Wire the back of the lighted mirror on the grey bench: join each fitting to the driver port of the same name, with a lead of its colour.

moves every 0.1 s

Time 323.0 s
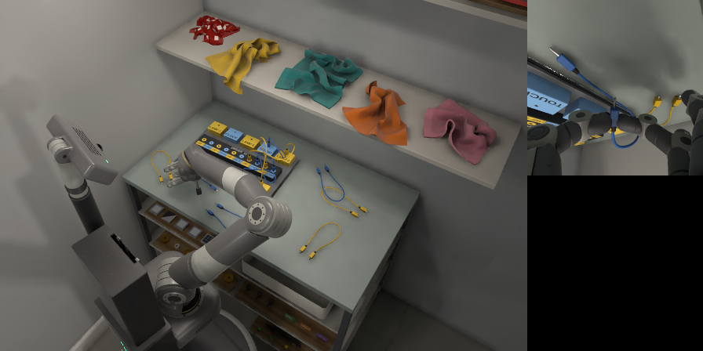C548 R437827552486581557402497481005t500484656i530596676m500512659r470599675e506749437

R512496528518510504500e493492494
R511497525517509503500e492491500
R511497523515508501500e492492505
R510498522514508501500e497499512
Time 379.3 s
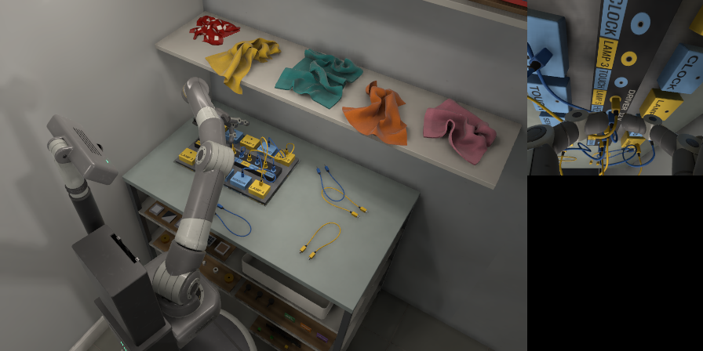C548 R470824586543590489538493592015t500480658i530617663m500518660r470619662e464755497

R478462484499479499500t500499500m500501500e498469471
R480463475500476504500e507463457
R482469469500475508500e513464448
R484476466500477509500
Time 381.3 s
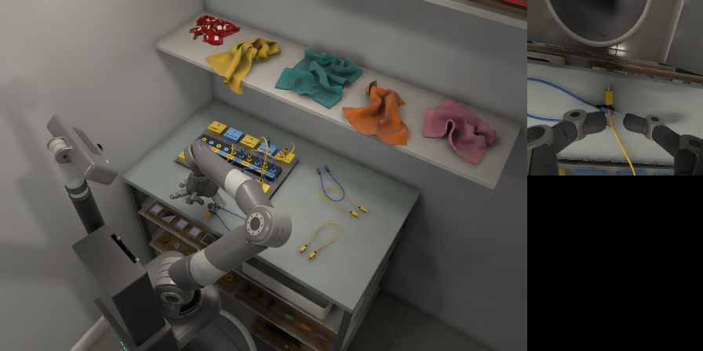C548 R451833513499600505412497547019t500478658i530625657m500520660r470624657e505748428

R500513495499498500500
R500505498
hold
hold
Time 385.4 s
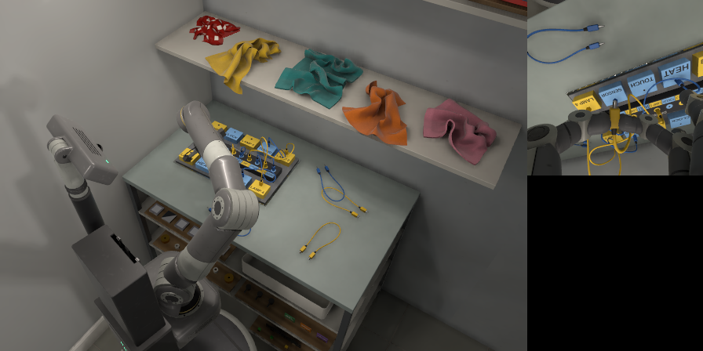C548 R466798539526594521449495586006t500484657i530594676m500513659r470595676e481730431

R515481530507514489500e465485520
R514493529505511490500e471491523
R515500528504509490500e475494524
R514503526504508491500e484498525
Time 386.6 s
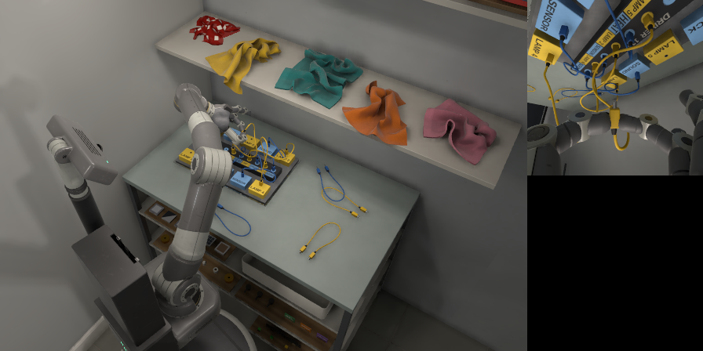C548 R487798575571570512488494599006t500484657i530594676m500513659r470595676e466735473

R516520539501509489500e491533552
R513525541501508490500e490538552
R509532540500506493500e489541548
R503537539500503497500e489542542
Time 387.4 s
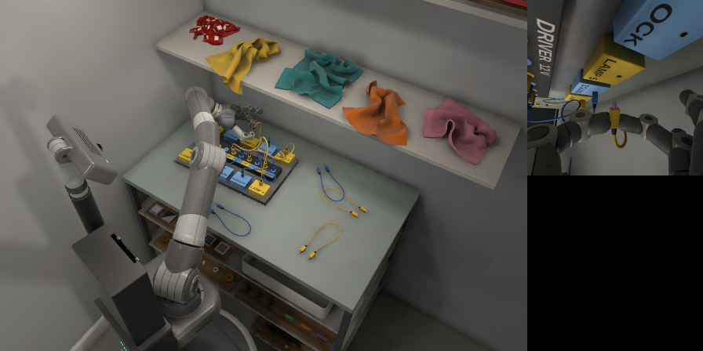C548 R495823605581559500504495600006t500484657i530594676m500513659r470595676e458767509

R502514503
hold
hold
hold
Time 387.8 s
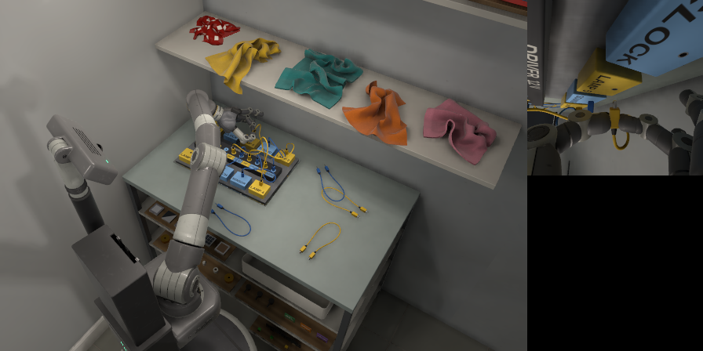C548 R496826605581559500503495600006t500484657i530594676m500513659r470595676e458769510

hold
R500504500
R501507500499500500500
R501508500
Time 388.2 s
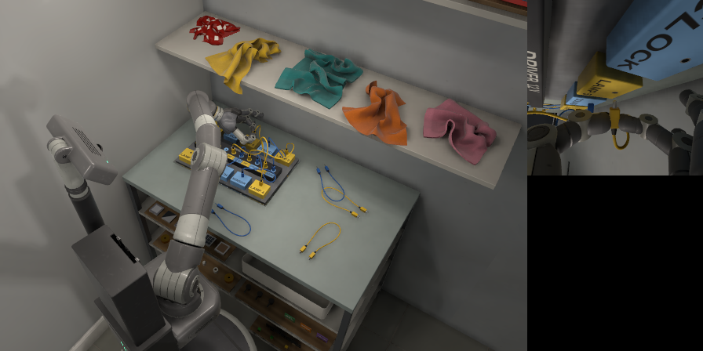C548 R496828605581559500503495600006t500484657i530594676m500513659r470595676e459770510

R500506500499500500500
R500503500
hold
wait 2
R500501500t500511495m500483491
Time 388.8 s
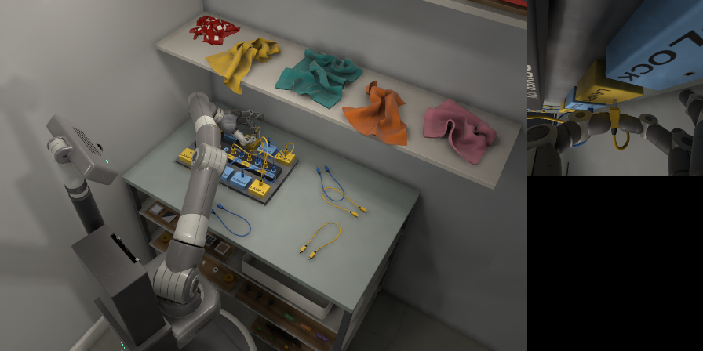C548 R496830606581559500503496600006t500484657i530594676m500513659r470595676e458771510

R500502500t500509496m500486493
R500502500t500507497m500488494
R499502500m500489495
R498502500t500506497m500490495
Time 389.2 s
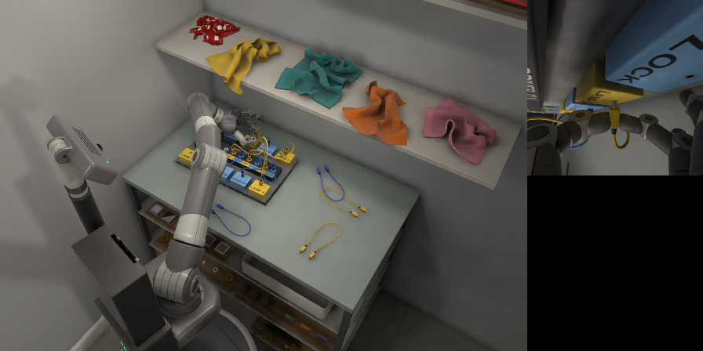C548 R496830606581559500503496600007t500483657i530594676m500513659r470595676e458771511

R497501500499500500500m500491495
R496501500499500502500t500505498m500491496
R495501500500500504500m500492496
R495501500500500507500
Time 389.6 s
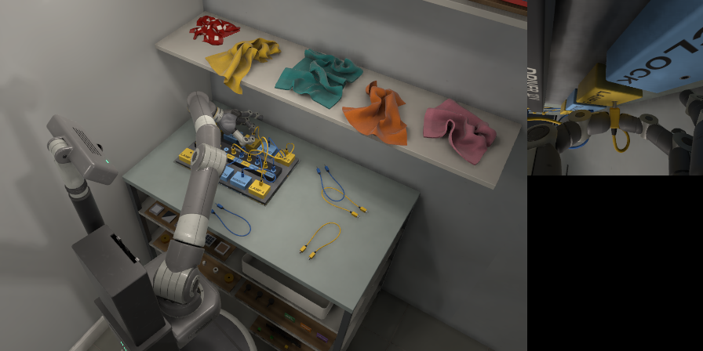C548 R495830606579561499503497600007t500483657i530594676m500513660r470595676e458771511

R496501500500500510500
R499500500500499514500
R499499500500499515500
R500499500500500509500
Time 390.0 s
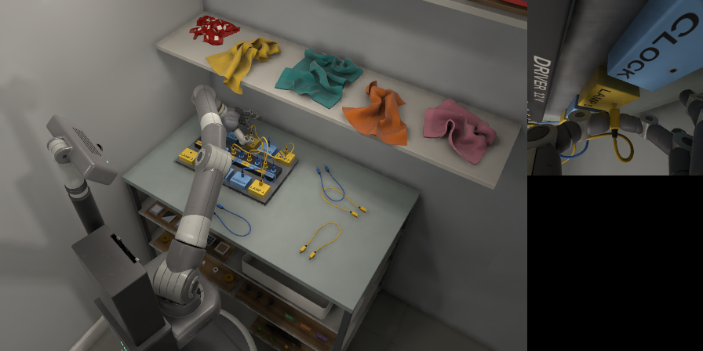C548 R493831606566575500503497600007t500483657i530594676m500513660r470595676e463770509

R500500500
hold
hold
hold
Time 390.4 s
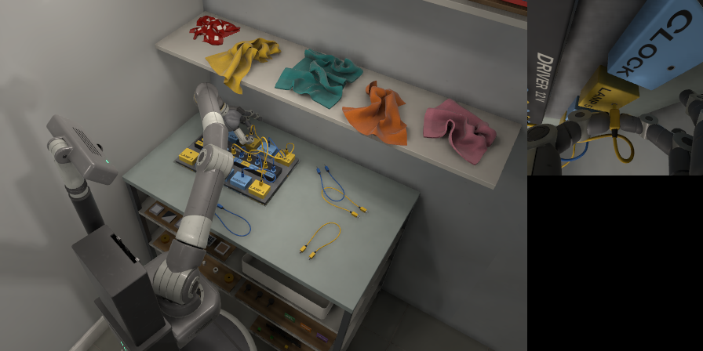C548 R493831606564576500503497600007t500483657i530594676m500513660r470595676e463770508

hold
hold
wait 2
R500500499500500501500t500506497i500502499m500490494r500502499
R501500499500500502500t500510495i500505498m500483490r500505498
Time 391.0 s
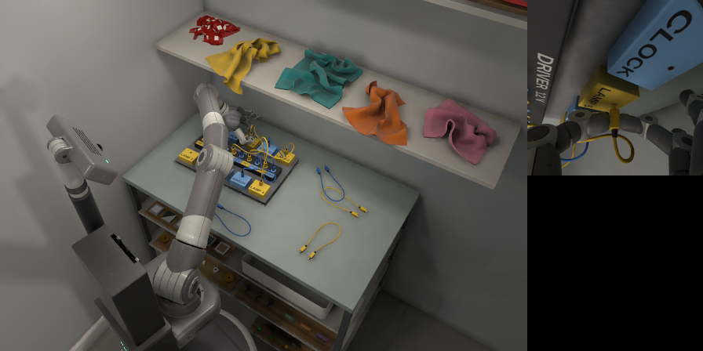C548 R493831606564577500503497600007t500483657i530594676m500513660r470595676e464770508

Rt500514492i500504499m500477486r500503499
R500501500i500501500m500477486r500501500
R500502500t500514492i500498501r500498501
R500503500i500497501r500497501
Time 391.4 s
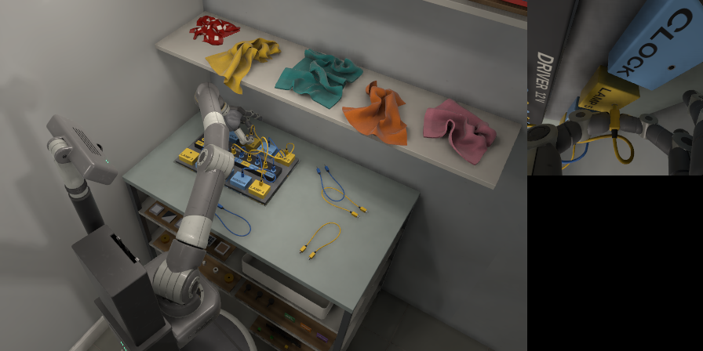C548 R493831606563578500503497600006t500484657i530598675m500513659r470598675e464770508

R500503500
R500504500
R500505499
R500505499
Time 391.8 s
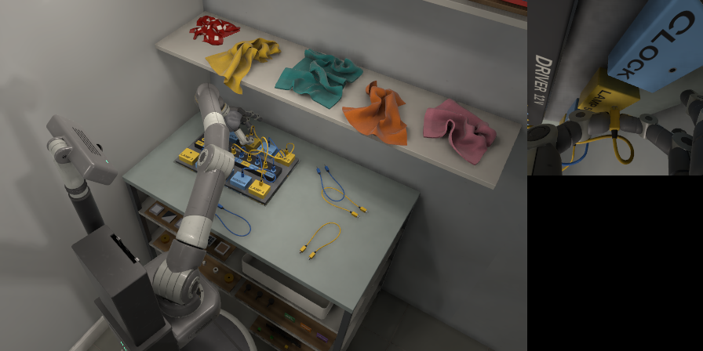C548 R493832606563578500503497600006t500484657i530595676m500513659r470595676e464770508

R500504500
hold
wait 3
R500502500t500507496m500488494
R501500500t500500499m500499500
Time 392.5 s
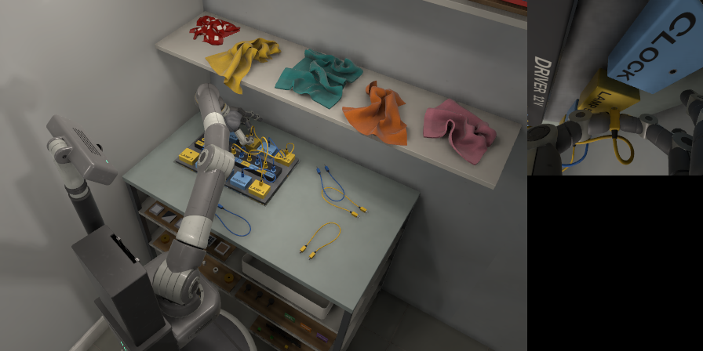C548 R493832606563578500503497600006t500484657i530595676m500513659r470595676e464770508

Rt500498500m500501500
R500500500500500502500t500497500m500502500
R500496500501500508500e511500495
R501491500502499515500e520499491
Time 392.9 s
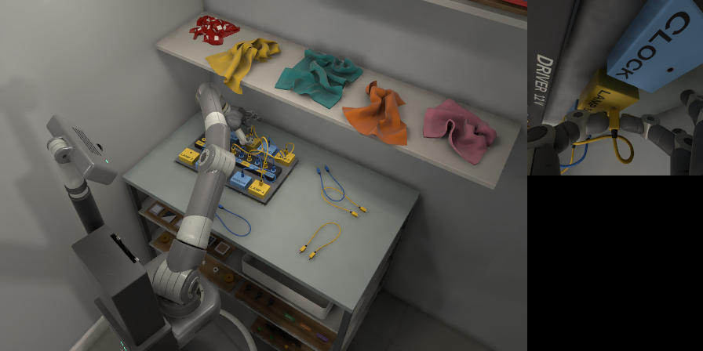C548 R493832606559581501503497600012t500481658i530595676m500515659r470595676e466770508

R502488499503499519500
R500489500503499519500
R500493500502500512500t500501500
R501498500501500504500i500512494m500501500r500512494
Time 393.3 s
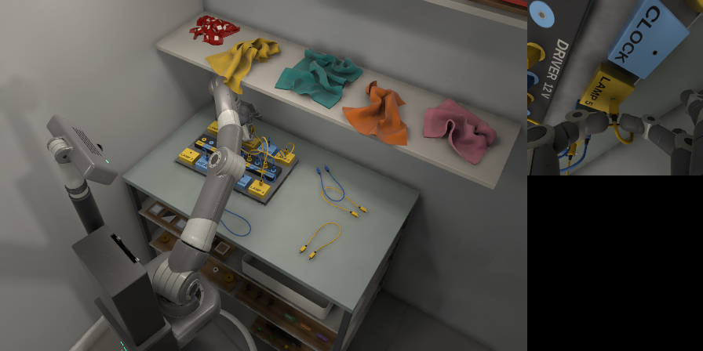C548 R493827606538592505503493600012t500480657i530595676m500515659r470595676e473770504

Rt500500501i500517491r500520489
Ri500517490m500502500r500520488
R500499500i500516489r500516489
Ri500513490m500501501r500511491
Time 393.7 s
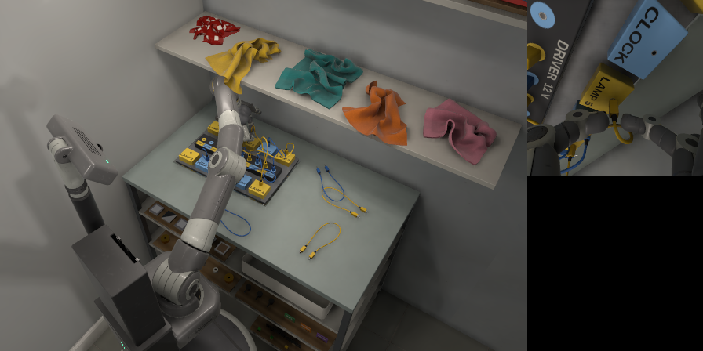C548 R493828606537593505503493600013t500480658i530612667m500517659r470614665e474770504

Rt500506500i500511492m500496501r500508493
R500500500
Rm500495500
Rt500504500m500495500
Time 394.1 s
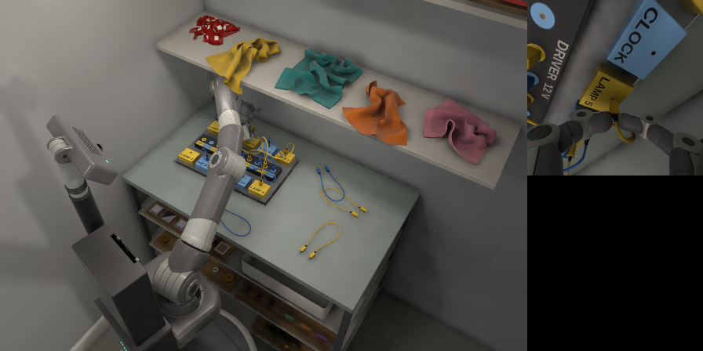C548 R493827606537593505503493600006t500485658i530624657m500514661r470624657e473770504

Rt500502498m500494497
Rt500510493i500494505m500483489r500496504
Rt500517488i500493506m500473480r500493506
Rt500520486i500493506m500470477r500493506
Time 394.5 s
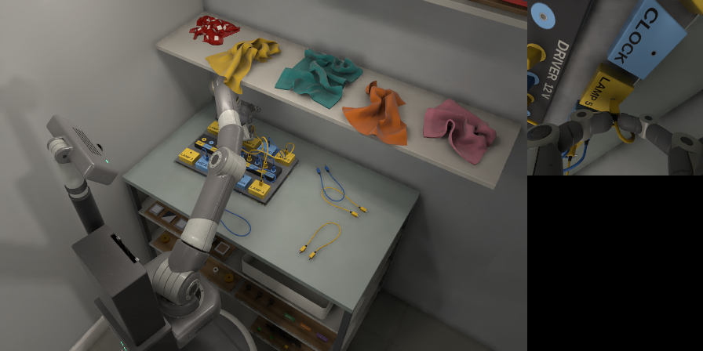C548 R493827606537593505503493600005t500485658i530620661m500513661r470621660e473770504

Ri500492506r500492506
Ri500492506m500469477r500492506
R500502500i500492506r500492506
R501505500i500492505r500492505
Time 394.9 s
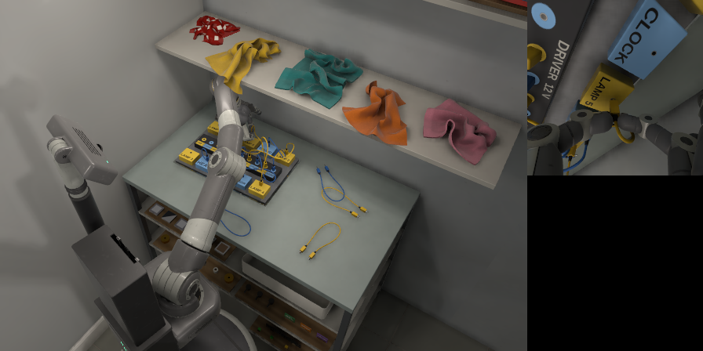C548 R493827606537593505503493600005t500485658i530613667m500513661r470613666e473769504

R501508500i500492505r500492505
R501510500i500493504r500492505
R502512501i500493504r500492505
R502513501
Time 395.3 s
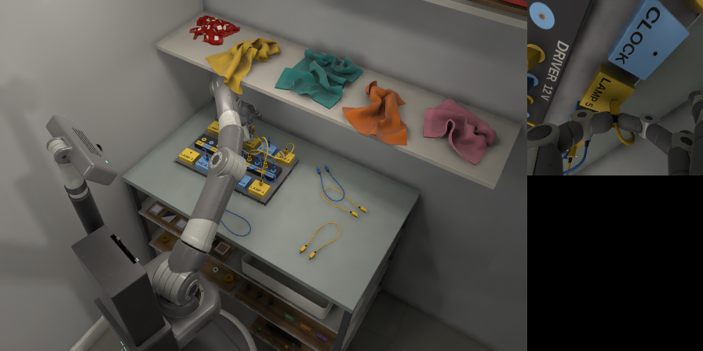C548 R493828606538592506503492600005t500485658i530603673m500513660r470602673e474770504

R502516501
R502517501i500497501
R502515501
R502515501t500520487i500497501m500469478
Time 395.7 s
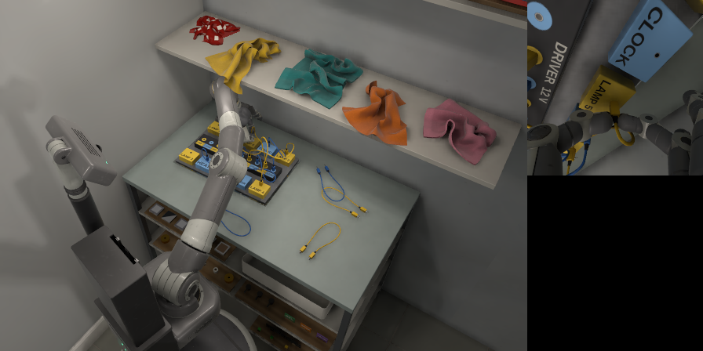C548 R493829606538592506503492600005t500485658i530598675m500513660r470599675e475770504

R502515501i500497501m500469479
hold
hold
R501507501
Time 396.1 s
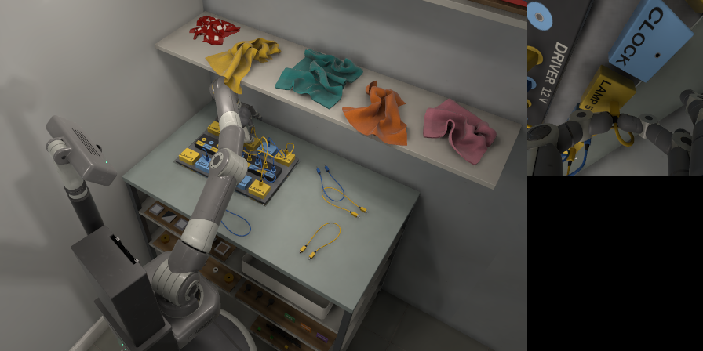C548 R493829606538592506503492600005t500485658i530595676m500513660r470599675e475770503

R501500500
R501499500
hold
R501500499
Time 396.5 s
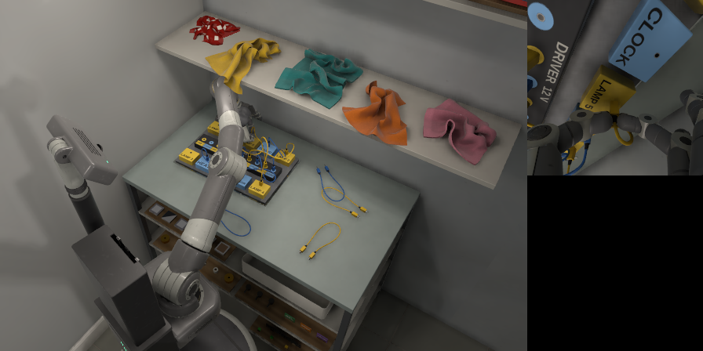C548 R493829606537593505503493600005t500485659i530595676m500512660r470599675e474769504

hold
hold
R501499500t500516490m500476484
R500499500500500499500t500506497m500491496
R497497500500500497500t500499500m500501500
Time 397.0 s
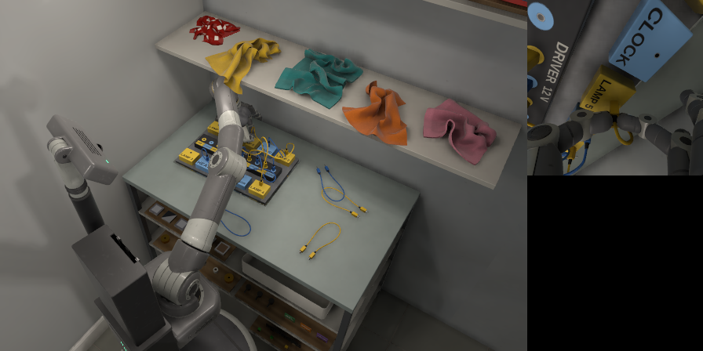C548 R493829606538592505503493600005t500485659i530595676m500512661r470599675e474769504

R492494500500500495500t500498500m500502500
R485489499500501491500t500496500m500504500
R479484497500501487500t500494500i500505497m500506500r500505497
R474477490500501484500t500494499i500516491m500507499r500514491e475483499
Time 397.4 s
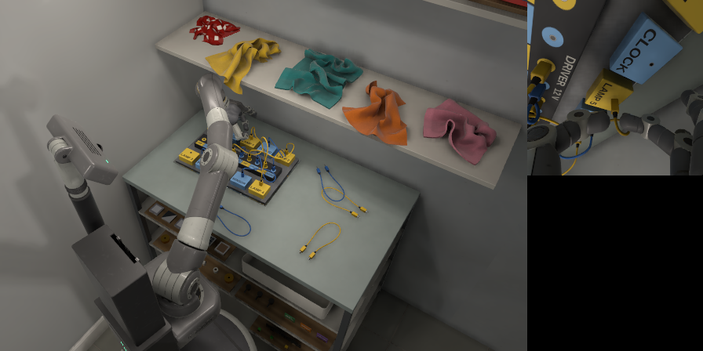C548 R487824605550587505503493600011t500481659i530596676m500516661r470600675e467765504

R472469483499502482500i500517491m500505499r500519487e473478494
R472464473499502485500t500498499i500521487r500515489e476472487
R473465466499503491500i500515489m500501500r500512491e482468480
R476468458500505499500i500510492r500508494e492468474
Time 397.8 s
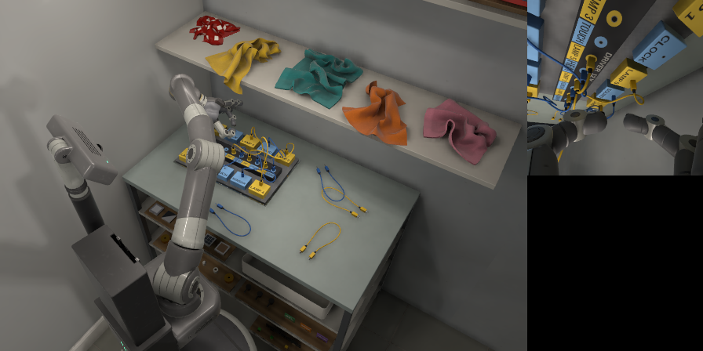C548 R475810595567574503504493600019t500478658i530620661m500520660r470619662e458753498

R476471454500506507500i500504496r500506496e502469469
R478475451500507511500i500505496e508471465
R480479450501507513500e510471462
R484488452501507514500i500504496r500501499e512474459
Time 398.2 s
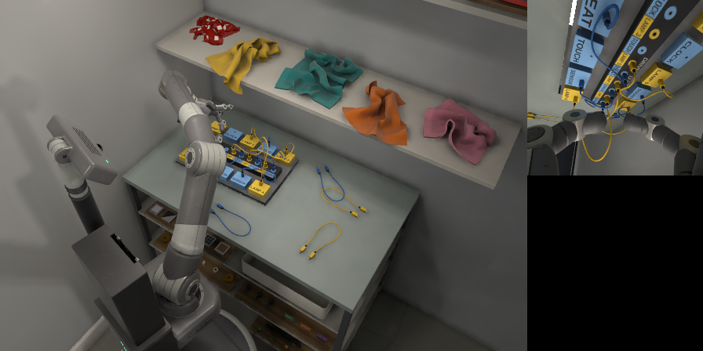C548 R464798571555584499516491598020t500477658i530624658m500520660r470623658e461739482

R488496454502507514500
R490501459502506513500i500501499
R493503464502505511500
R495505468502505510500
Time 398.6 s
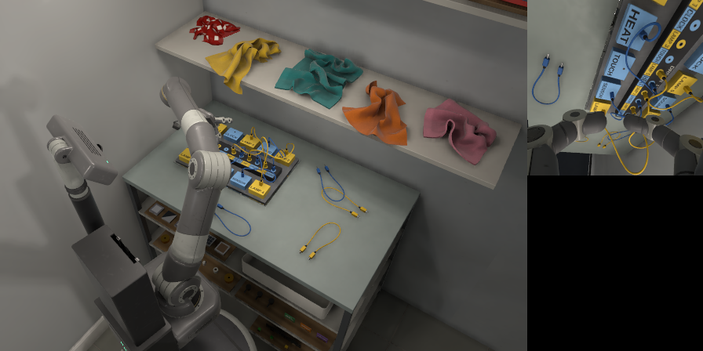C548 R459799554540592499525490596020t500477658i530625656m500520660r470623658e465731464

R495506470502505510500e512491467
R495506471503504510500
R496506473503504509500
R496506474502504508500e517500472
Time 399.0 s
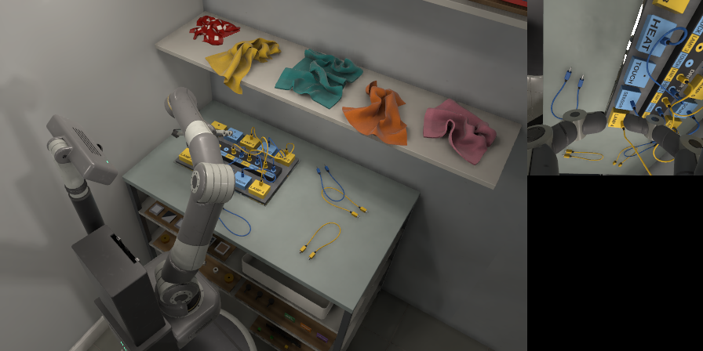C548 R456802542528596502532489594020t500477658i530625656m500520660r470623658e469727449

R497506474502504508500e532509477
R498508472503504509500e541515477
R498516467504506510500e543518471
R498526463504507510500e539519465
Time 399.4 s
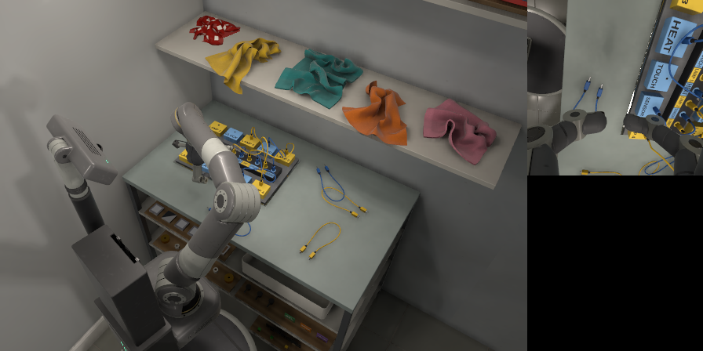C548 R455808528515599507541487591020t500477658i530625656m500520660r470623658e485732437

R500537465504508509500e531518467
R502545470503510508500
R504548478502509507500
R505545486502507506500
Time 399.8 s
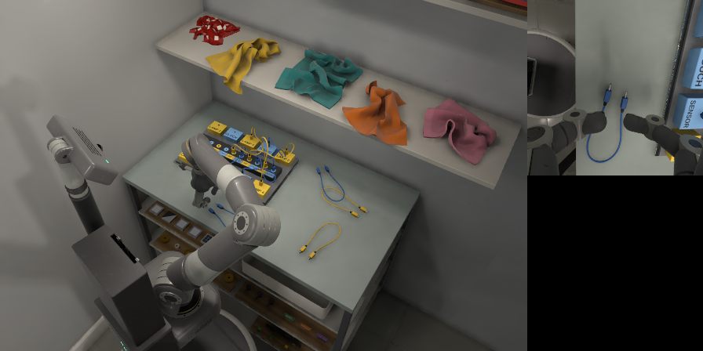C548 R455827517506599511553488584020t500477658i530625656m500520660r470623658e497741424

R504534493501504503500
R503522497500502502500
R502510500
hold
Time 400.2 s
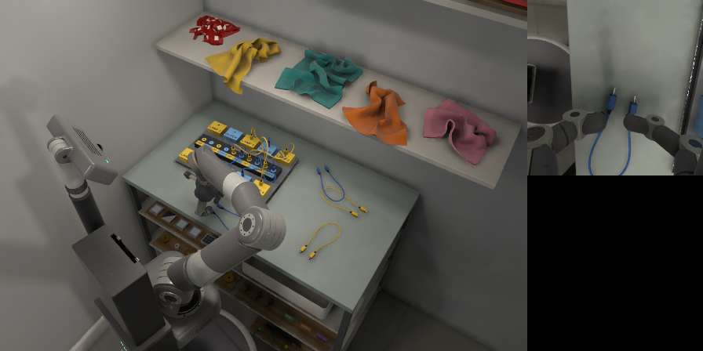C548 R457836516503599511556489582020t500477658i530625657m500520660r470623658e501744424

R500500500
hold
R500501500
R499505500
R499511500500501500500
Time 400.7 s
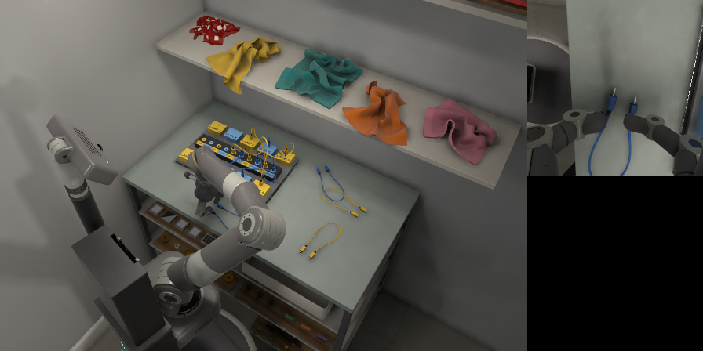C548 R456837516503599511556489582020t500477658i530625657m500520660r470623658e501744424

R498515501
R497516500500501500500
R495511497
R494505493
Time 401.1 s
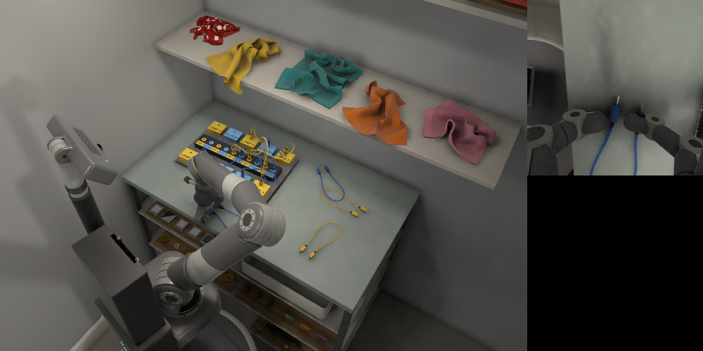C548 R455843515503599511558489581020t500477658i530625657m500520660r470623658e501744427

R494501492501499499500e502502497
R494500492500499500500
R494501492498499502500
R494502493496499503500
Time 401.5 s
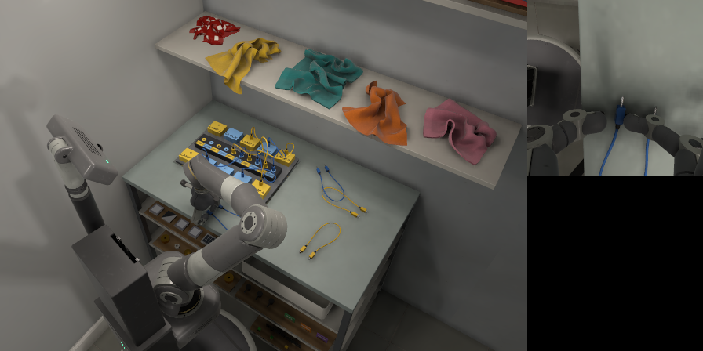C548 R452843512503599510557490582020t500477658i530625657m500521660r470623658e502745426

R495503495494499504500
R496503496494499504500
R498502497496499502500
hold
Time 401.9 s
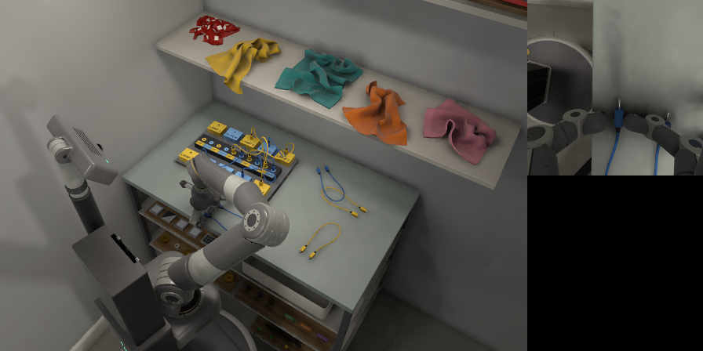C548 R450844510498600503556499583019t500478657i530625657m500521660r470623658e503746429

hold
Rm500499500
Rt500504500m500496500
R502501501m500495500
